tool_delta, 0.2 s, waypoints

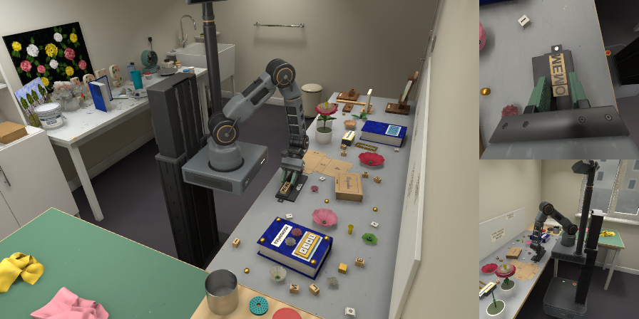R 170 830 1144, -33 69 -65, -89 0 46, 34. Base. Camera 1677, -3 53 85, 100 5 0

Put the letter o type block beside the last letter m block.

R500500500500500500502 B500500500
